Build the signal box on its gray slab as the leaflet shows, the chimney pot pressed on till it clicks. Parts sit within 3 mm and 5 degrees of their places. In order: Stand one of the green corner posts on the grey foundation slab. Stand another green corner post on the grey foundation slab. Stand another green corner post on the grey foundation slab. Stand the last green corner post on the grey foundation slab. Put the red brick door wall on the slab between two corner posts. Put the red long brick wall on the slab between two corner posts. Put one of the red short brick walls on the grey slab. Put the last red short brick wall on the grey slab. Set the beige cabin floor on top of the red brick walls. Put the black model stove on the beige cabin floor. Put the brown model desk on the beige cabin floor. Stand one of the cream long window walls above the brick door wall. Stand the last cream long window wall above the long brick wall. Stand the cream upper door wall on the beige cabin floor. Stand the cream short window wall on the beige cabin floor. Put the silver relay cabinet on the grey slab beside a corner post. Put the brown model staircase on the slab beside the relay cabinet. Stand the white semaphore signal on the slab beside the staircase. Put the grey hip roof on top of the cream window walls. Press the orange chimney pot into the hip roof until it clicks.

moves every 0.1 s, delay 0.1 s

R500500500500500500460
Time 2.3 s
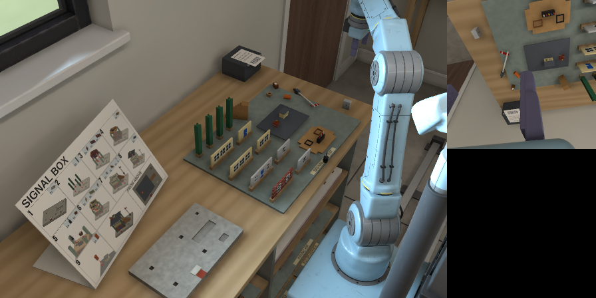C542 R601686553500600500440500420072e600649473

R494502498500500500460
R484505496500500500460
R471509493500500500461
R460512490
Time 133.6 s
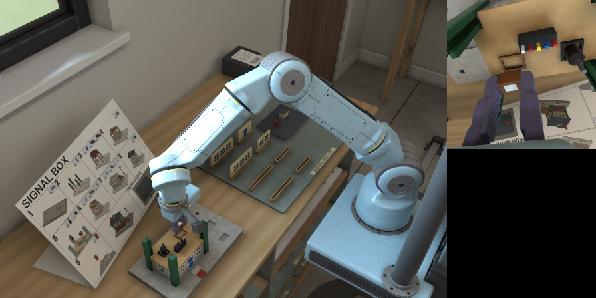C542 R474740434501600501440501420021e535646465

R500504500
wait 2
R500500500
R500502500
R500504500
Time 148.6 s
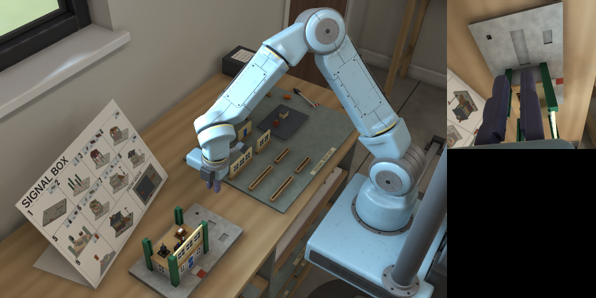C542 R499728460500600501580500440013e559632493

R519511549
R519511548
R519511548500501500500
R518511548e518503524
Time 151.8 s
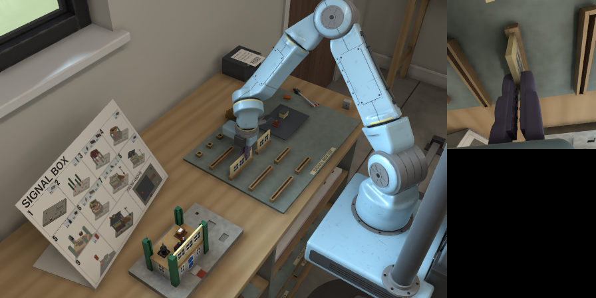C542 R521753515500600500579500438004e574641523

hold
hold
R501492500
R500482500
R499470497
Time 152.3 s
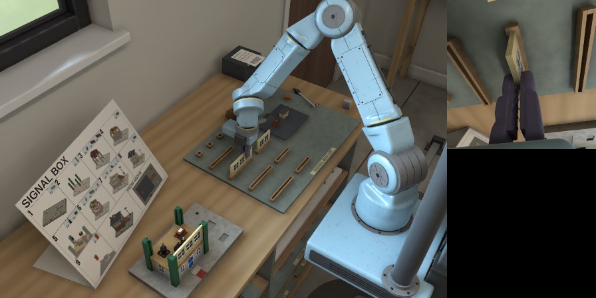C542 R521750515500600500579500438004e575640522

R496463494
R490459485
R484462476
R478470467
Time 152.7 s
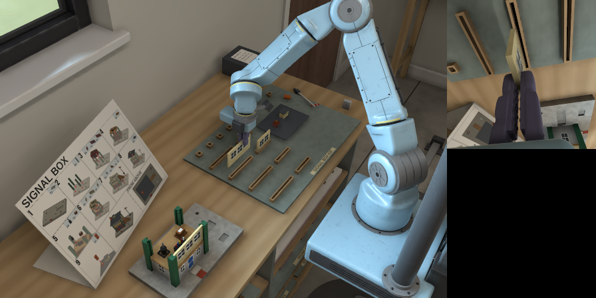C542 R518734511500600501579500438004e581632516

R475476463500499500500
R474482460
R473486458
R472488458e477505487
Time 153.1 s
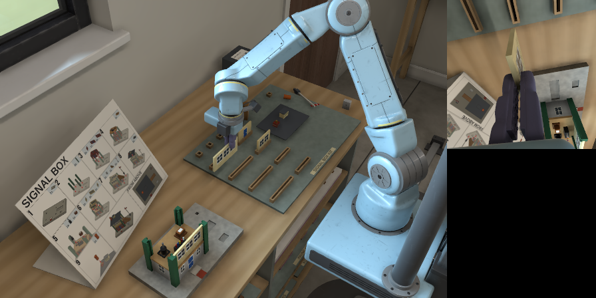C542 R507725495500600501579500439004e576629507

R472488458500499500500
R473488459
R473488457
R473488459
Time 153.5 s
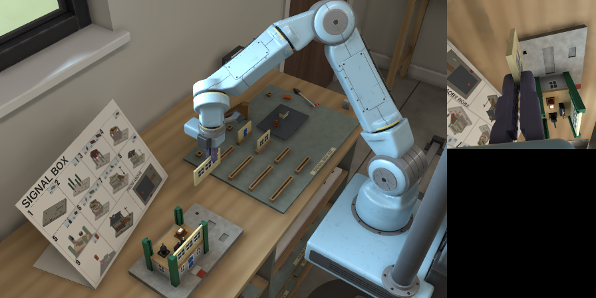C542 R495719476500600501580500440004e565631500

R473488459
R473488458499499500500
R472488458
R473489459e473515478
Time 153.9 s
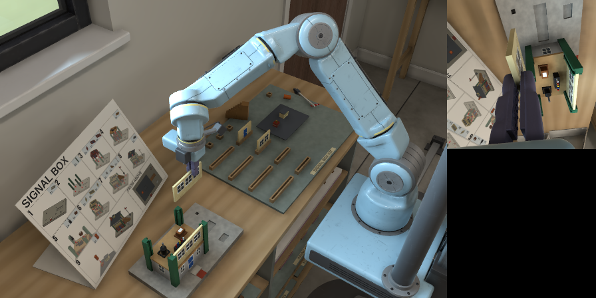C542 R482714458500600500580500440004e554635491

R473492459e473516476
R475503462e473518476
R479515467500499500500e474520478
R487520481e482516488
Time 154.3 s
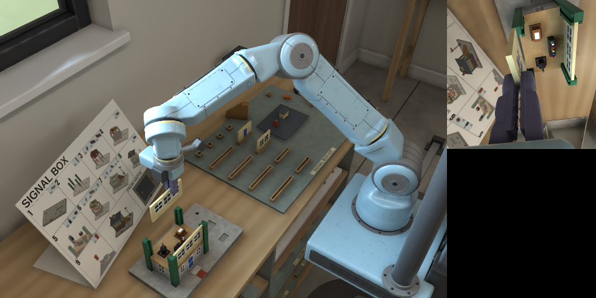C542 R470714439501600500581500441004e538644478

R495518493e491510497
R499510499e497505501
R500504500
hold
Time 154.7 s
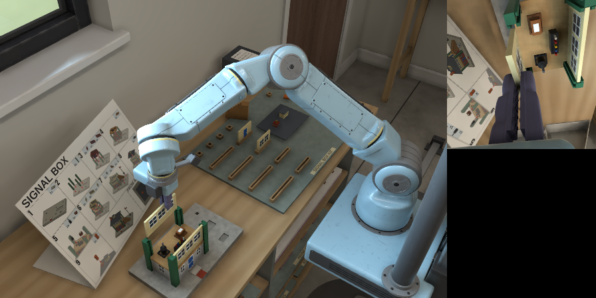C542 R468719437500600500581500441004e536647478

hold
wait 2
R500502500
R500505500500500501500
R500506500
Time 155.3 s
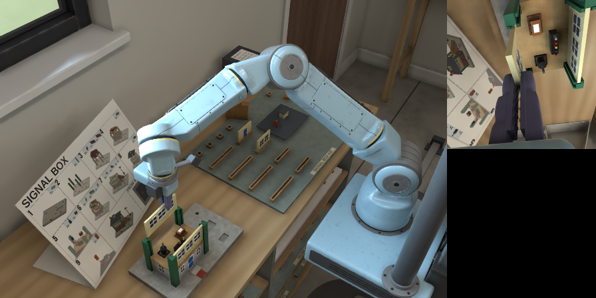C542 R468720438500600500581500441004e536647478

R500505500
R500505500
R500505500
R500503500
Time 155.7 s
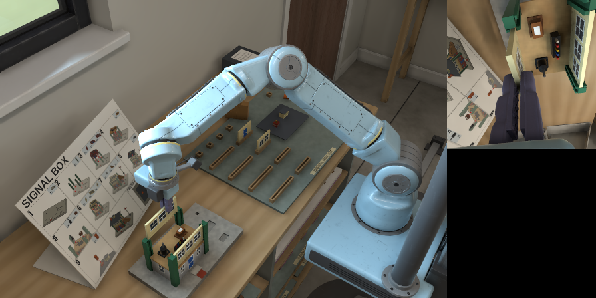C542 R468722438499600500581501441004e535648478

hold
hold
R500508500
R500515500
